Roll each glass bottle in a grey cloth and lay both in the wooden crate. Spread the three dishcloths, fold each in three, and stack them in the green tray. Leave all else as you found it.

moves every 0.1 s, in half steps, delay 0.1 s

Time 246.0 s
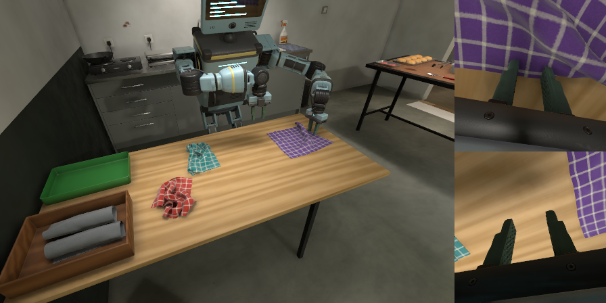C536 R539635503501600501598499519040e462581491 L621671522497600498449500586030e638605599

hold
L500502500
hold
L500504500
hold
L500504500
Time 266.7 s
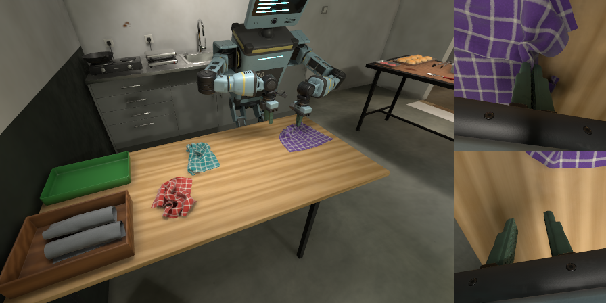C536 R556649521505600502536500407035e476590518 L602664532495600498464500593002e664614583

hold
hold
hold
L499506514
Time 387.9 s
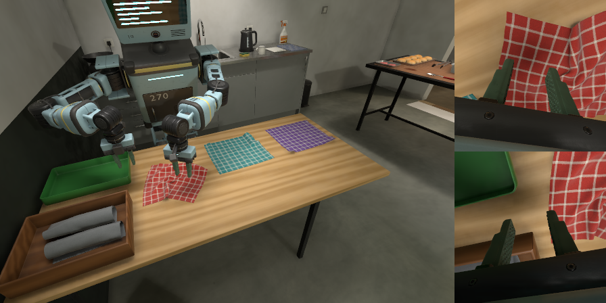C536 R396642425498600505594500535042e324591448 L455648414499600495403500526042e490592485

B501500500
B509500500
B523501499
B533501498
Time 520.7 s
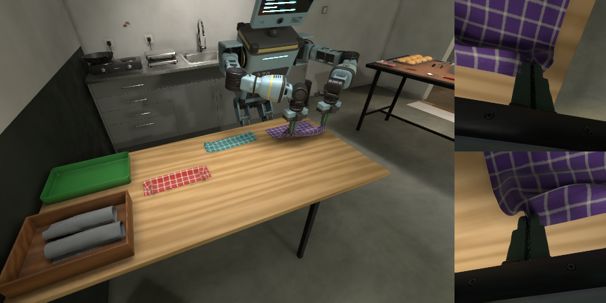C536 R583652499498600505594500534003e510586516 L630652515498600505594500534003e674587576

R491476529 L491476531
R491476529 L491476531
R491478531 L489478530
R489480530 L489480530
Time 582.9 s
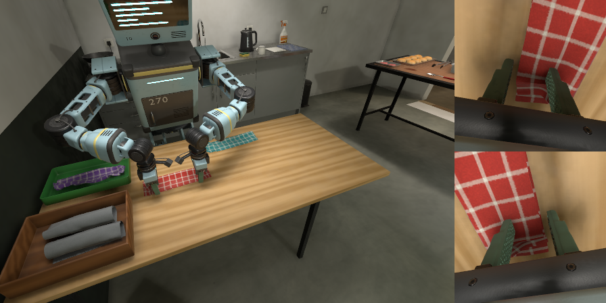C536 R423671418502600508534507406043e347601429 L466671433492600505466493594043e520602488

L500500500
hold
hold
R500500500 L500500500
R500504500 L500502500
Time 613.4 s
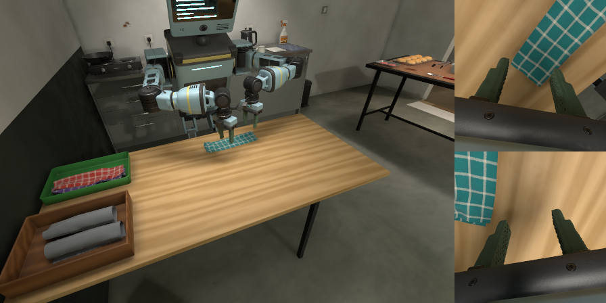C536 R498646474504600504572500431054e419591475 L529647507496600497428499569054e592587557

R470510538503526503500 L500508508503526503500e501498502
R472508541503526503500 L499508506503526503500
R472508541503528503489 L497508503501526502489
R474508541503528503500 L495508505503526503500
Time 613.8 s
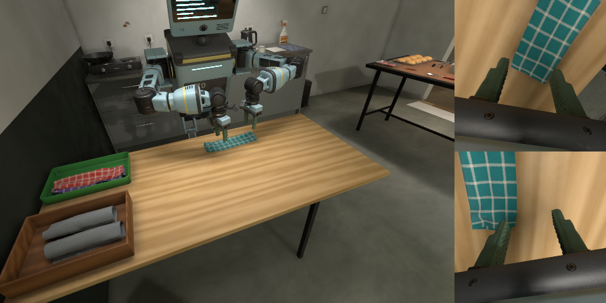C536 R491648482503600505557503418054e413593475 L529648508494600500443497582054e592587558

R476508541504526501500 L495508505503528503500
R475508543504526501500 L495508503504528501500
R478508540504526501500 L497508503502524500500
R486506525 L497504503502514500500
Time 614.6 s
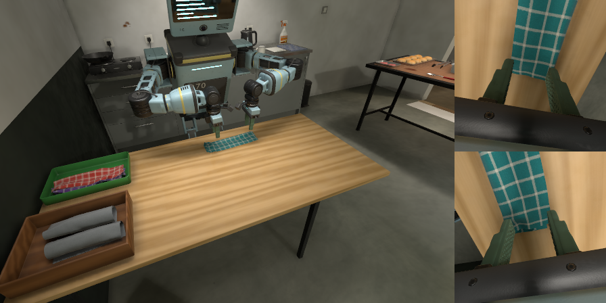C536 R485650494502600508535507406043e407596475 L528651509493600505464493593043e591589556

R500504500500498500504 L500504500500500500504
R500522498 L500522498
R501544494 L503544497
R500554492 L503554495
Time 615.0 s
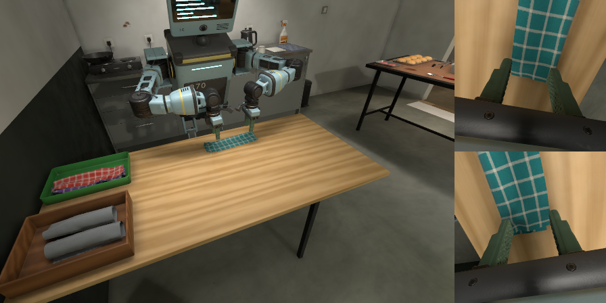C536 R484654493502600508535507407047e407597475 L528654509493600505465493593047e591590556

R500554492 L503554495
R500552492 L503552497498498500500e496520499
R499552494500498500500 L503552497
R501542496 L500542498
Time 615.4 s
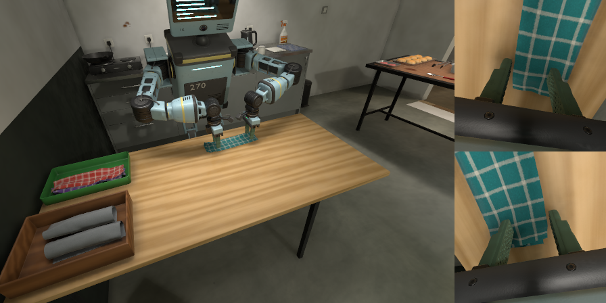C536 R485665492502600508536507407047e407603476 L529665508493600504464494593047e590595556

R500532498 L500530498
R500516500 L500514500
L500506500
hold
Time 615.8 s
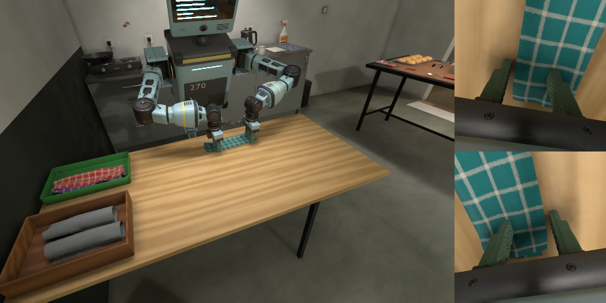C536 R485671491502600508536507407047e407607477 L529671508493600504464494593047e589599556

L500500500
hold
R500502500 L500502500
R500506500 L500506500
R502510500 L500508502
R501510502 L500508502
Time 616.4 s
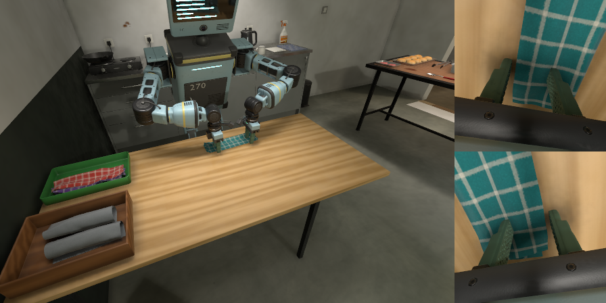C536 R485672491502600508536507407047e407607477 L529672508493600504464494593046e589599556

R501510502
R500510502500500500493 L500508502502500500493
R499508504 L497508503
R498508510504500501492 L496508509503500503491
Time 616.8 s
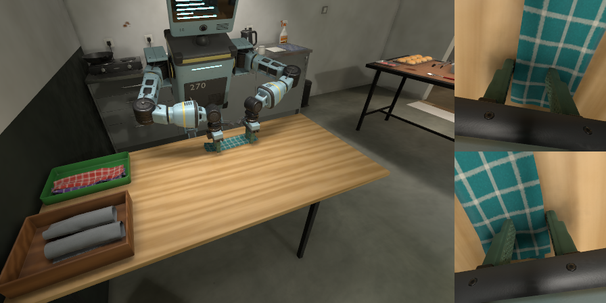C536 R485672491502600507536505407041e407607477 L529672508494600503464495593040e589599556

R497508512 L495506513
R495506511502498500490 L494506515504500501490
R495506513502498500490 L494506515502500500490
R496506509500500500494 L497506512502500500493
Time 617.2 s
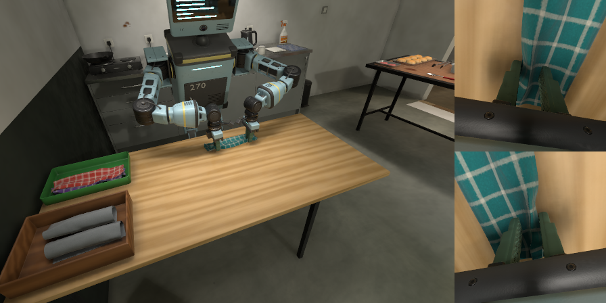C536 R484672493502600508536506407023e407607478 L528672510493600504464494593024e589600556

R496508509 L498506510
R494508509500500500491 L498508510502500500491
R493508511502500500491 L497508512500500500491
R491508510500500500495 L499508512500500500495
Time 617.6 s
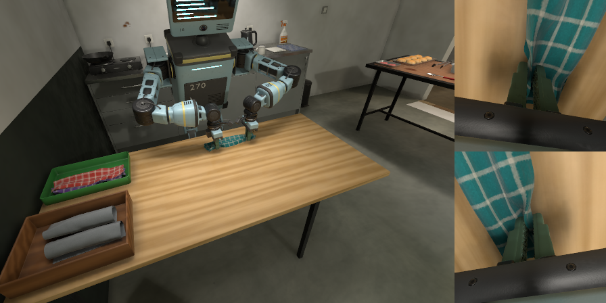C536 R484672495503600508536506407009e407608478 L527672511492600504464494593009e589600557

R492508508500500502495 L502508511
hold
hold
L503508505
R496510501502500500490 L503508505502498499490
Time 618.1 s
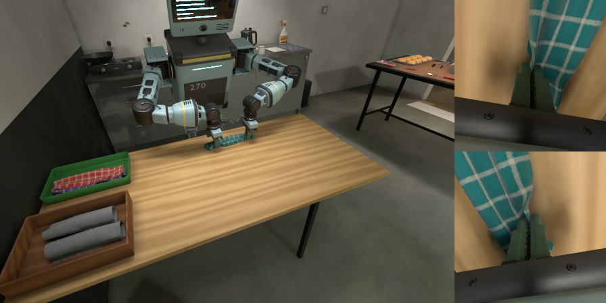C536 R483672496503600507536506407003e406608478 L526672512492600503464494593003e590600557

hold
hold
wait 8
R496502501 L503500505
R496494501 L502492507502502499500
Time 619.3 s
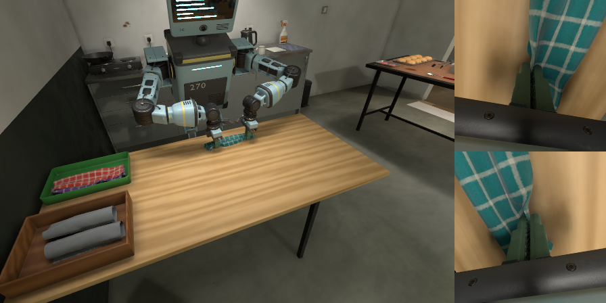C536 R483672496503600508536506407003e406608478 L526672512492600503463494593003e590600557

R496486501500500502500 L503486505
R496482501499500504500 L503482503
R498476501 L501478502
R500472502 L501472502502500499500
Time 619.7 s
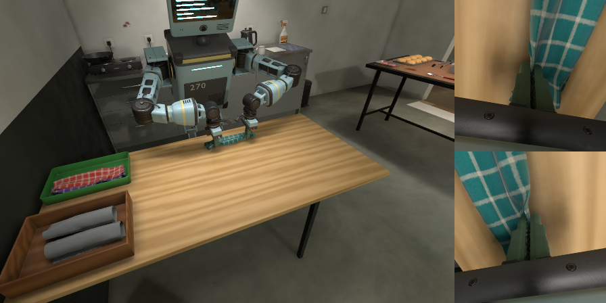C536 R483669497502600508536507407003e406607477 L526669513493600504464493593003e590599557

R499468504500500500500 L499468504
R499470504 L499472504
R498482501 L499482504
hold
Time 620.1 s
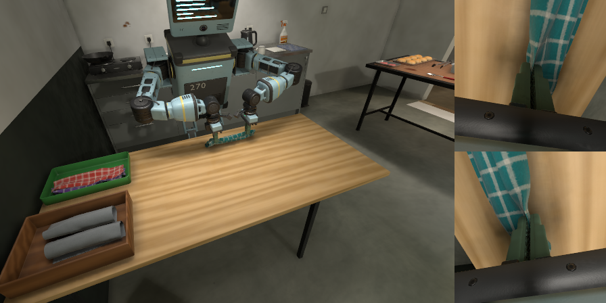C536 R483663497502600508536507407003e406604476 L526663514493600505464493593003e591596557

L500500500
hold
R500498502 L500500500
R500490502 L500490502
R498480501 L499480504498498500500
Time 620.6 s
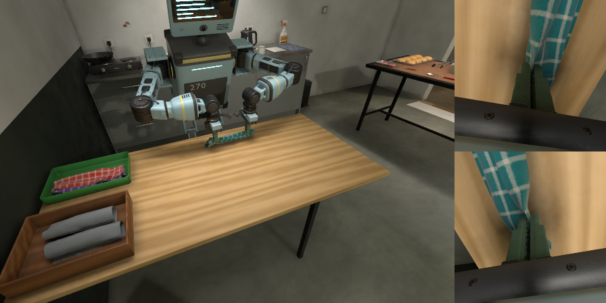C536 R483662497502600508536507407003e406603476 L526662514493600505464493593003e591595557

R497476503 L499476504
R497476503 L500478502
R498486501 L500486502500500500500
R498496500
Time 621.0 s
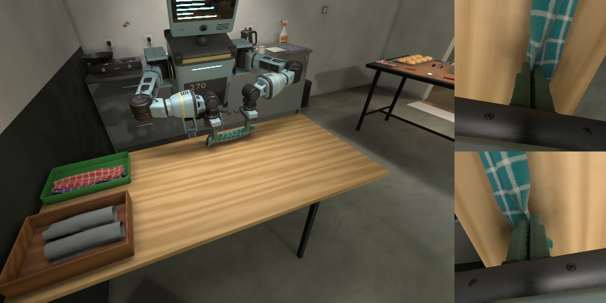C536 R482657498502600508536507407003e406601476 L526657514493600504463494593003e591593558

L502500500
hold
hold
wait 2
R503484486500490500500 L496486499500490500500
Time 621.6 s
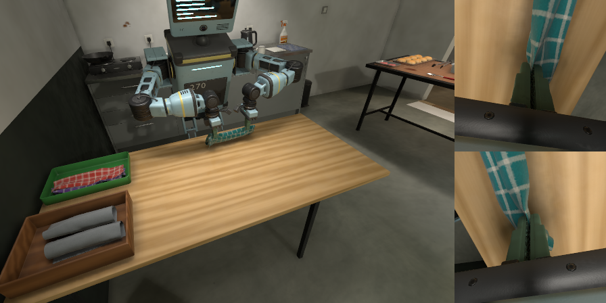C536 R482656498502600508536507407003e406601476 L526656514493600504463494593003e592593558

R507470471500482500500 L493470496500482500500
R509464463500478500500 L491464496500478500500
R508464465500478500500 L491466496500478498500
R510464465500478502500 L491464496500478500500
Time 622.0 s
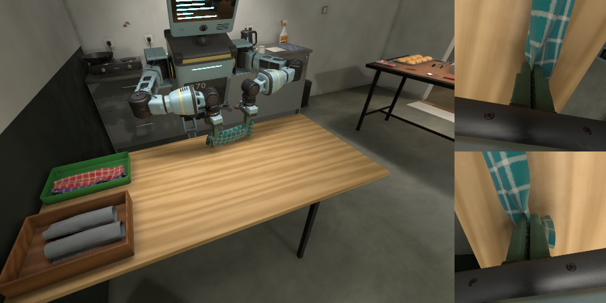C536 R484651492501600509548507413003e406598475 L524651514492600503452494587003e592591557

R511464464500478500500 L491464496500478500500e498476493
R512464466500478500500 L493466494500478500500
R512464466500478500500 L491464494502478500500
R512464466500478500500 L491464494502478500500
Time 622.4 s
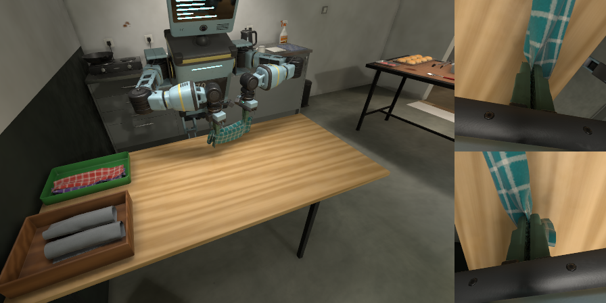C536 R486643485499600509562507422003e409593474 L522643512492600501438494578003e591586556

R512464466498478500500 L489466493500478500500
R514468468500478500500 L489468493500478498500
R514472468500476502500 L489472493500478498500
R514480466500478500500 L488482491500478500500
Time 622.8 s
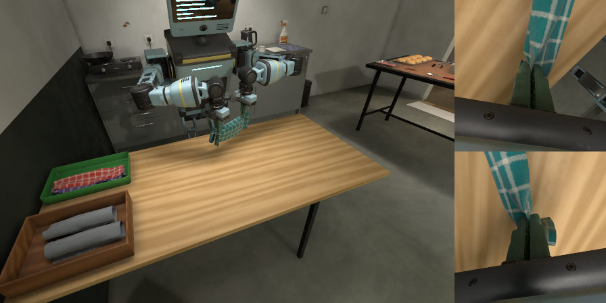C536 R489635478498600509574508433003e412588474 L520635511492600500426494567003e589583554

R516488469498478500500 L488490491500478500500
R516494469498478500500 L488494491500478500500
R516498469500478500500 L486498490500478500500
R515502471500478500500 L486500489500478500500
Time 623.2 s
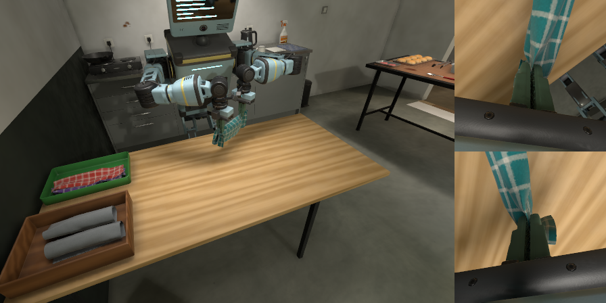C536 R492633471497600508584507446003e417586475 L517633509492600499416494554003e588581551

R515502471498478500500 L486502489500478500500
R517500471498478500500 L486500489500478500500
R517500473500478500500 L486500489500478500500
R517500473500476502500 L487500487500478500500
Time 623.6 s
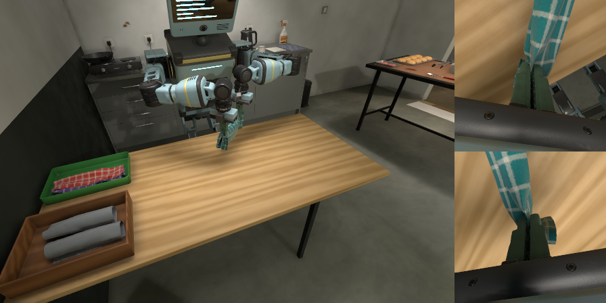C536 R496633465496600508592507461003e422585475 L514633506492600497408494539003e585581548

R517500473498476501500 L485500486500478500500
R519500474498478500500 L485500486500478500500
R518500476500480500500 L487500487500478500500
R510500484500488500500 L492500492e490492491
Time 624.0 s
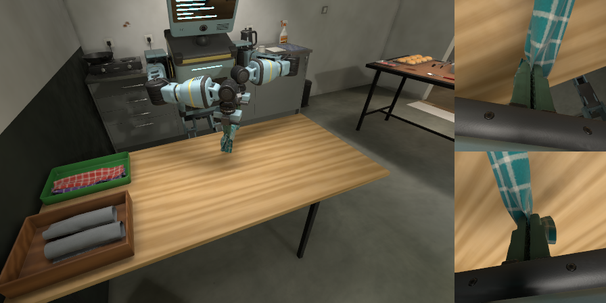C536 R500633459494600507597508477003e429584477 L511633503492600496403494523003e582581545

L497500497502496500500
R500500500
hold
hold
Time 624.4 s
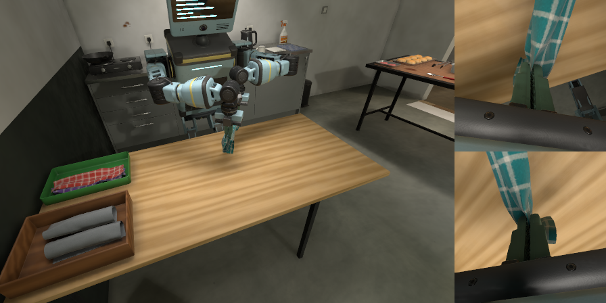C536 R501634458494600507598508480003e431584478 L510633502492600496402493519003e581580544

hold
hold
hold
hold
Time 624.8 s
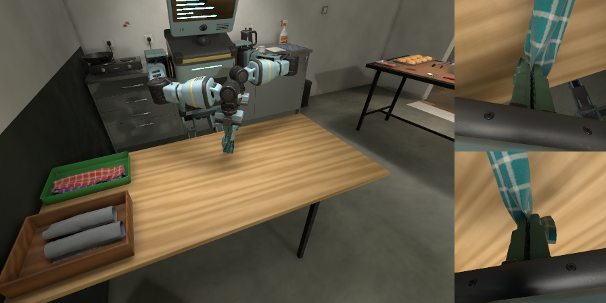C536 R501633458494600507598508480003e431584478 L510633502492600496402493520003e581580544

B501499499
B502498494
B505495486
B509492476
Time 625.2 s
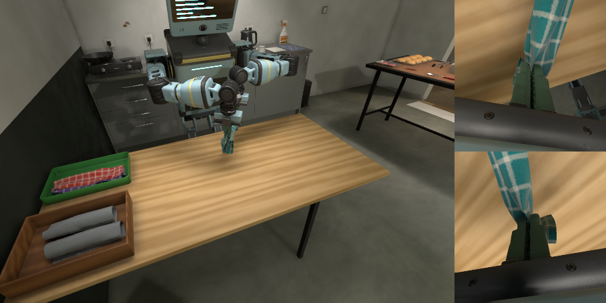C536 R499633457494600507597508479003e430584477 L509633501492600496402493521003e580580543

B512488466
B515485457
B518482449
B520480442
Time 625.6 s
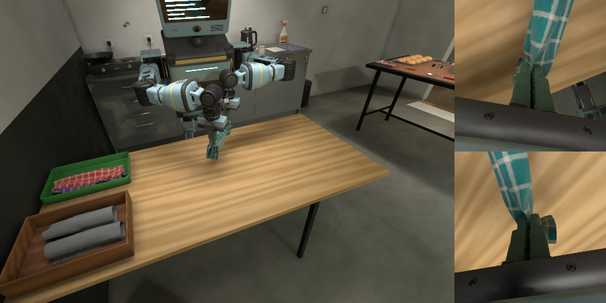C536 R481633446494600507594508468003e416584474 L495633489492600497405493531003e572580526

B522477436
B524475430
B525473425
B526472422
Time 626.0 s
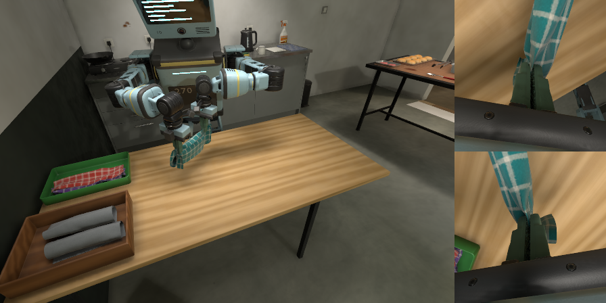C536 R445633432496600508586508450003e388584473 L467633471491600499413493549003e551580493

B527471420
B528471418
B527471418
B527472420
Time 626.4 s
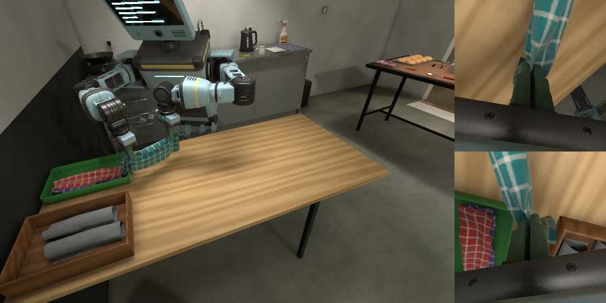C536 R398633425498600509572508431003e353584478 L429633458491600501428493569003e517580459

B526472423
B525474427
B523476431
B521478437
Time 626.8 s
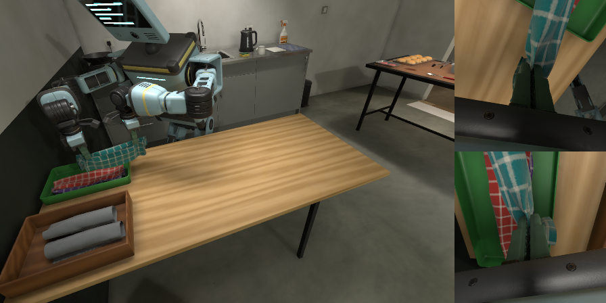C536 R353634429501600509554508416003e322584491 L392633454492600503445493583003e476580435

B519480444
B517483452
L502500500 B514486460
B511490469
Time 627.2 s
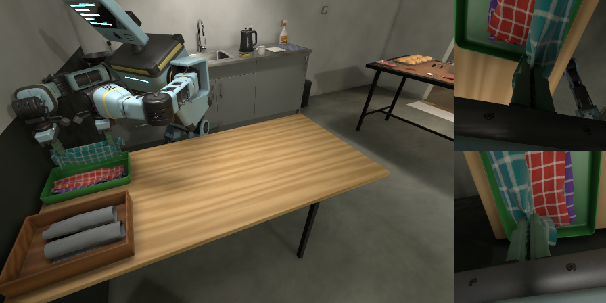C536 R323634438502600509540507409003e301584505 L365633456493600504460493591003e443580423

B508493478
B504496488
hold
hold
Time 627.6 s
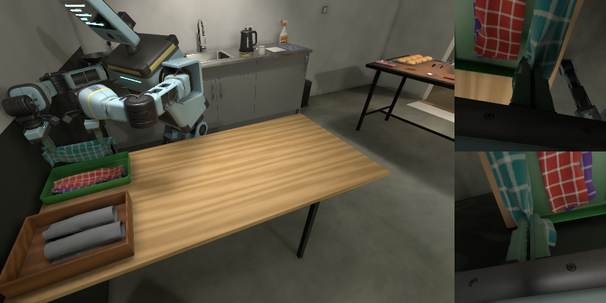C536 R313634442503600509535508406003e293584512 L356633458493600505465493593003e429580420

hold
hold
hold
hold
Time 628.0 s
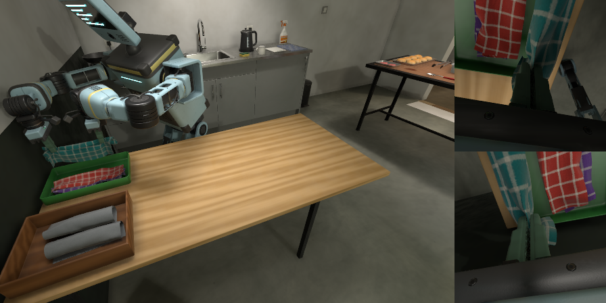C536 R314633442502600509535508407003e293584512 L356633458493600505465493593003e429580420

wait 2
R500500500
R500502498 L500502500
R503510495498498500500 L503510495
R507520487 L506520491498498500500
R508524483498498500500 L509524488498496500500
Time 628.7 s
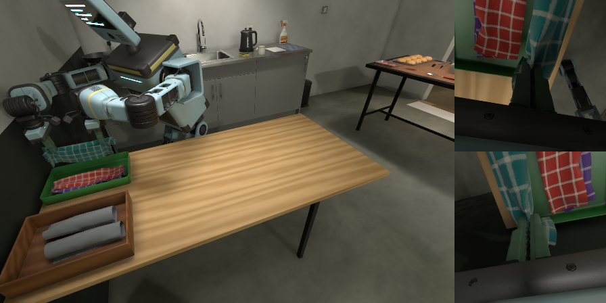C536 R314634442503600509535507407003e293584512 L356634458493600504465493593003e429581420

R508522483496498499500 L509524488498498500500
R508522485496496499500 L509524488498498500500
R508524485 L509524490496498499500
R508526485498498500500 L507524489499498498500
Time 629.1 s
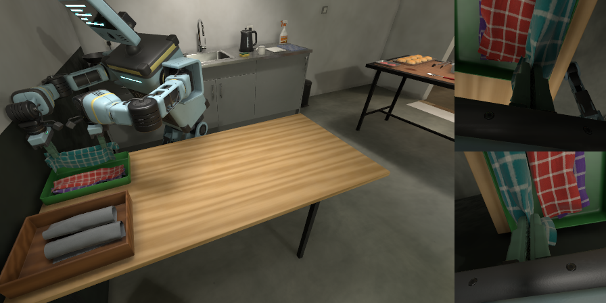C536 R316639438503600507537505407003e296587510 L358639455493600503463495593003e432583419

R507526487496498499500 L506524491499498498500
R504526491494498499500 L506528493496498499500
R503528495 L503530495496500499500
R501530494496500499500 L503530495497500497500
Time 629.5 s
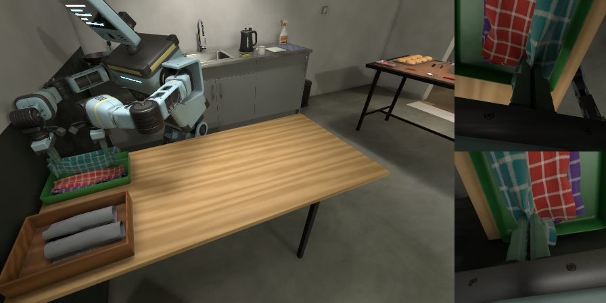C536 R317645436504600505539503408003e298590509 L359645453494600500461497592003e433586419

R501530494494500499500 L503530497497500497500
R501532494494500499500 L503530495494500499500
R501530494496502499500 L501528494
R502528490496502499500 L504528493497500497500
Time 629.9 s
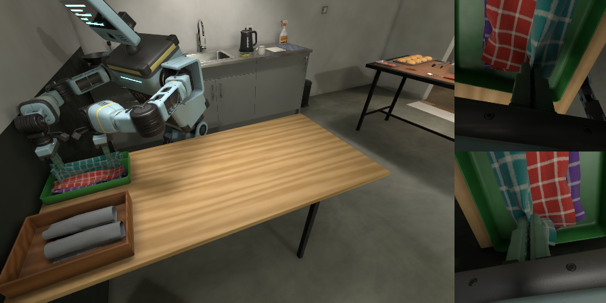C536 R318652435505600501539499408003e297593509 L360651452495600497461501592003e432589420

R503526488494500499500 L507528489495500497500
R503526486 L505528487
R504526484496500499500 L506526485496500499500
R507526481494500499500 L508526483497500497500
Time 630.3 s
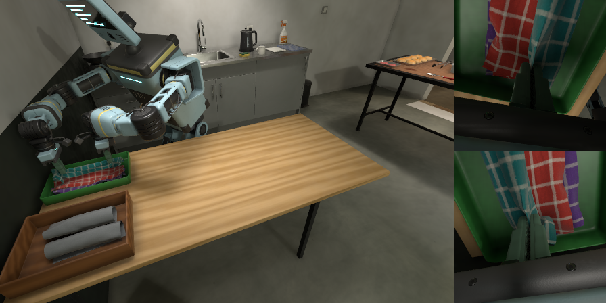C536 R319657433506600498539496408003e299596509 L361657450496600494461504592003e432592420

R507524481494500499500 L509524481495500497500e502502500
R506522483494500499500 L508524483e504500499
R506522483 L508522483496500499500
R504522482496500499500 L509520481495500497500
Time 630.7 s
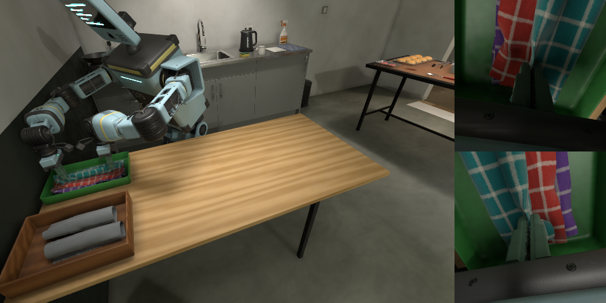C536 R320663429508600495539492408003e302599507 L362663446498600491461507592003e433593420

R506518483494500499500 L508518483
R502512490 L504512491
R499504496
hold
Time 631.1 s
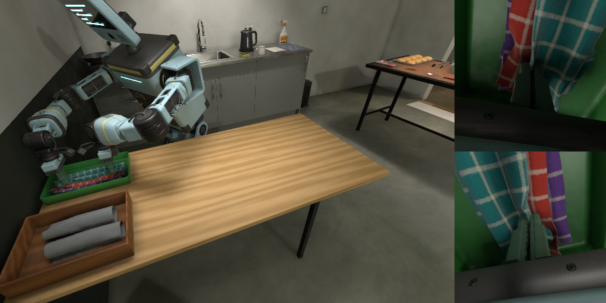C536 R322666426509599492539490408003e305601506 L363667443499599489461510591003e434594420

hold
hold
hold
hold
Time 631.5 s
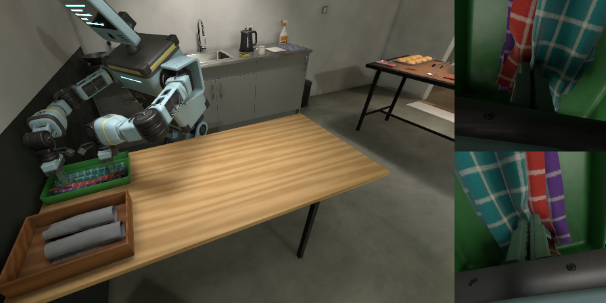C536 R321666426509599492539490408003e306601506 L363667443499599489461510592003e434594420

hold
R501502496500500500512 L503500495498500500513
R502502492500500500524 L504500491498500500524
R503502488 L504500491
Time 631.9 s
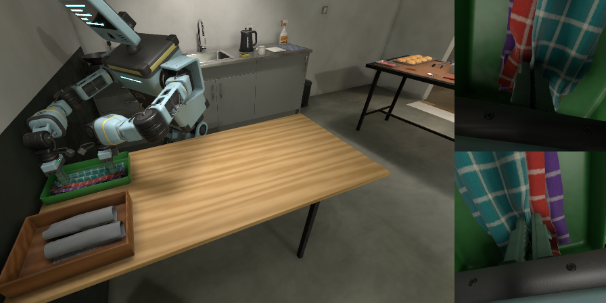C536 R321666425509599492539490408013e306601505 L364667442499599488461511591003e434594420

R505500489500500500518 L502500490500500500536
R504498491 L502500490
R504498491500500500511 L503500488500500500540
R504500491 L503500488500500500530
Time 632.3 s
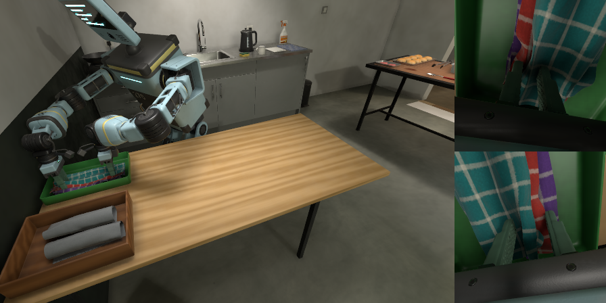C536 R322667423509599493539490408045e309601503 L365667440499599488461510591027e435594420

R504500491 L504500491
R503500495
L500500498
hold
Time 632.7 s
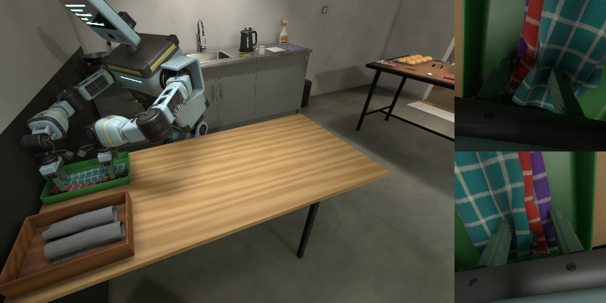C536 R323666421509599493539490408050e312600502 L365667439499599488461510591050e436594419

hold
hold
R500476500 L500476500
R500454502500500500510 L499454504500500500510
R494446509 L497446512
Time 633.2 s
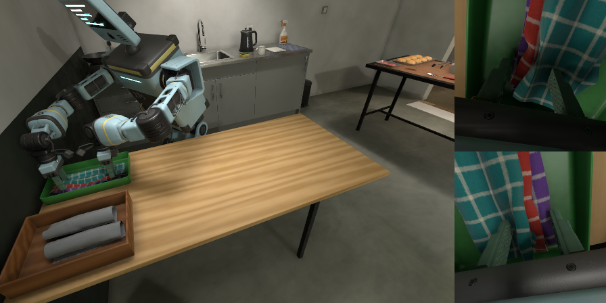C536 R323663421509599492539490408050e312600502 L365663438499599488461510591050e437593419

R490454518 L497454520
R488454518 L495452521
R490458518 L497458520
R495474511 L499474512
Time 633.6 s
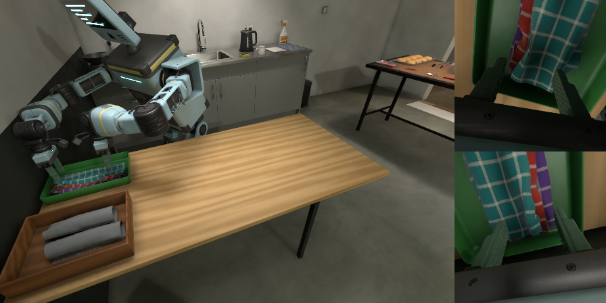C536 R321653425509599492539489408060e305595505 L364653443499599488461511591060e436588419

R497490503
R500500500 L500500500
hold
R500504502500500500460 L500502500500502500460
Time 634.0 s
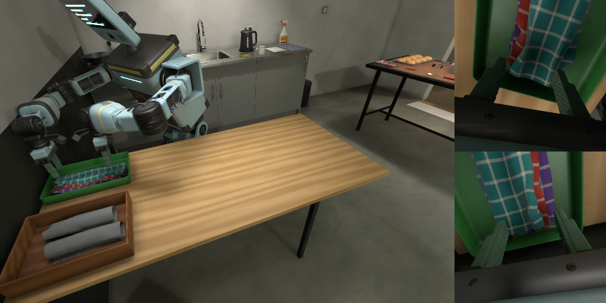C536 R320650426509599492539490408060e302593506 L364651444499599488461510591060e435586419

R498514508498502500460 L497514505500502500460
R496526516498504500460 L494526509498502500460
R493532521498504500460 L493532511498504500460
R493532521499502498470 L493530511498504500500e483508504
